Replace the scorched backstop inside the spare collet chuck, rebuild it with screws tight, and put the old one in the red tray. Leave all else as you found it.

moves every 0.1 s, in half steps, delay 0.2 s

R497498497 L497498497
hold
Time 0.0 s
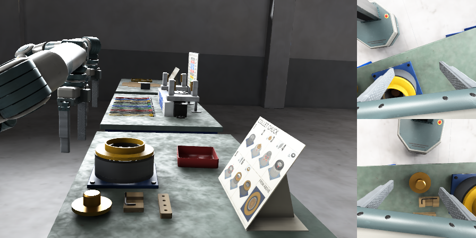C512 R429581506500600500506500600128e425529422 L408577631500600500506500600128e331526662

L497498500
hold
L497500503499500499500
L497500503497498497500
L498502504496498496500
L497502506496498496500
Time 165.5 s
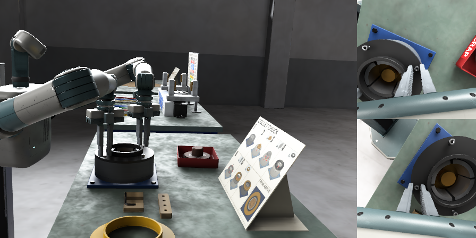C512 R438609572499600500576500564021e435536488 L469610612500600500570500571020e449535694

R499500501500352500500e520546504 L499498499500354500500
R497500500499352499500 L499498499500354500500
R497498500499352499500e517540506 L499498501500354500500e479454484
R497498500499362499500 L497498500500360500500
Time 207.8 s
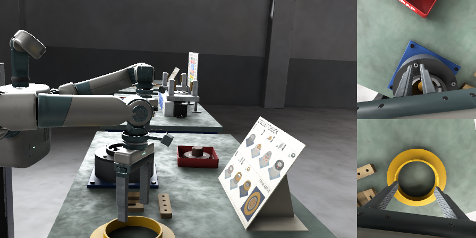C512 R478614469500600500463501407102e396547447 L468602612500600501568500427020e451541694

hold
R498496504 L498500504
R500496506
hold
R498496504 L497498503
hold
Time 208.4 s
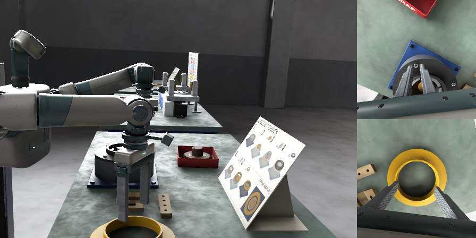C512 R479614470500600500463501407102e396546447 L469603612500600501568500427020e451541694

hold
R497522500 L497512503497500500500
R497546500 L497524503
R497568500499498501500 L498534504
R497572500 L499532501
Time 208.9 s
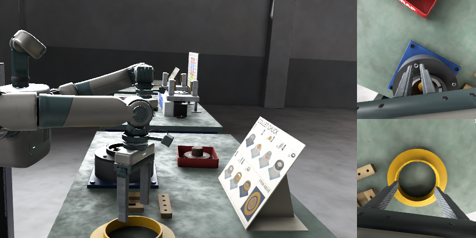C512 R479615470500600501463501407102e396547447 L468604612500600500568500427020e451542695

R499558501 L499524501
R499538501 L497516503
R499520501 L497508503
R497514503 L497504503500500500480
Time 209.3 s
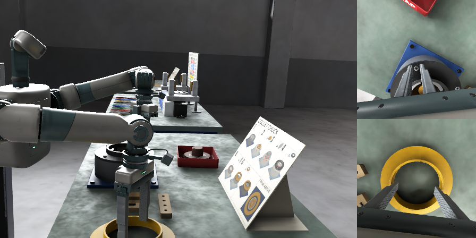C512 R479627470499600500464500407102e397551446 L468609612500600500568500427020e452545696

hold
R499502501
hold
L497500503500506500500
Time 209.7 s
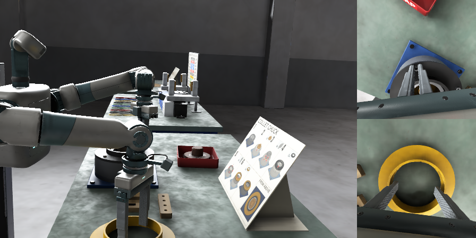C512 R478630470500600500464500407102e397553446 L468610612500600500568500427011e452546696

L497500503500544500500
L497500503500586500500e506518497
L497500503500616500500
L497500503500628500500
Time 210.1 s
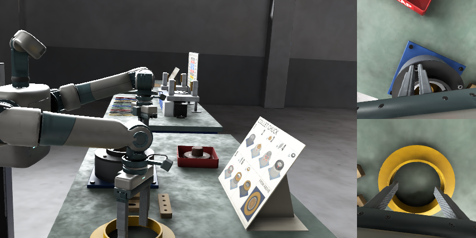C512 R478630469500600500464500407102e397553446 L468610612500600500558500419011e453546696

L497500503500632500500
L499500501500632500500e510532496
L499500501500632500500
L499500501500626500500e507524496
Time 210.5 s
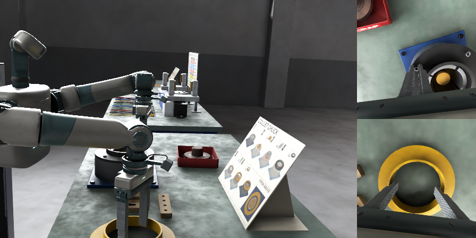C512 R479630470500600500464500407102e397553446 L468610612500600500487500401011e454551696

L499500501500590500500
hold
hold
hold
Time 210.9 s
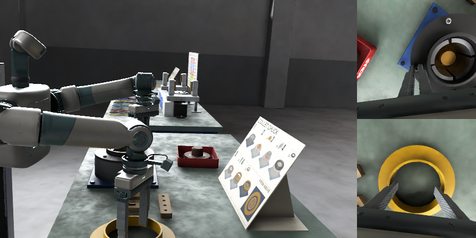C512 R478630470500600500464500407102e397553446 L468610612500600500430500429011e455555695

hold
L497500503500548500500
L497500500499590501500
L497500500499588501500e504518499
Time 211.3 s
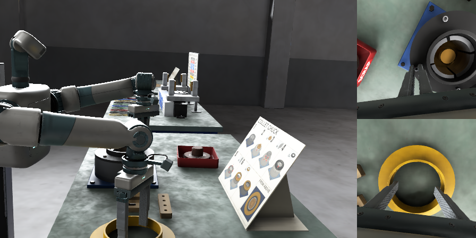C512 R478630470500600500464500407102e397553446 L468610612500600500427500431011e455555695

L497500500499554501500
hold
hold
hold
